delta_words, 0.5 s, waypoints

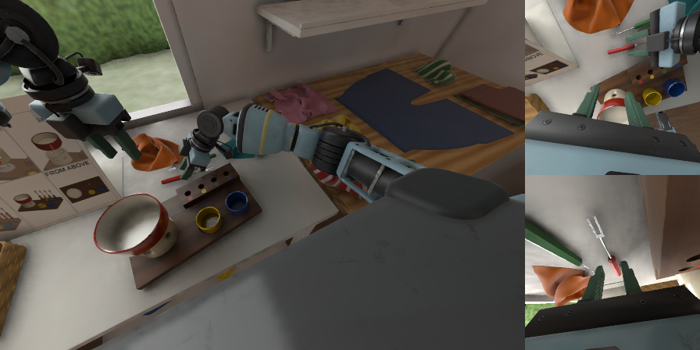R -248 446 333, -61 77 -20, 32 0 -95, 30. L -296 273 253, 0 100 0, 99 0 -11, 46. Base. Head -26 54. Camera 471, 0 81 58, 100 0 0

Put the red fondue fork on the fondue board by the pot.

R down 9 tipaway 0 L right 0 B500500500 E500500
